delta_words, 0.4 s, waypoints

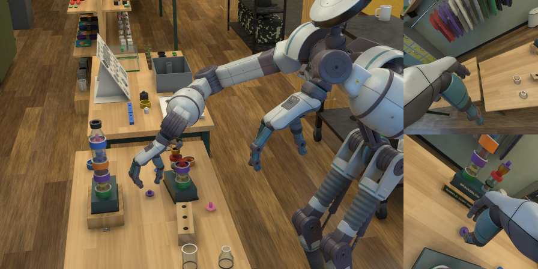R -218 1052 1674, 1 100 1, -97 1 -24, 44, tips 21 26 153, 34 90 154, 9 90 154. L 188 621 1106, -1 100 -1, 90 1 43, 119, tips 22 14 152, 30 -130 154, 6 -130 154. Base. Camera 1123, 0 45 89, 100 1 0

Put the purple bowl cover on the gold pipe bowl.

R down 15 near 1 tipaway 0 open 1t500500500i500500500m500499500 L right 0 B500500500
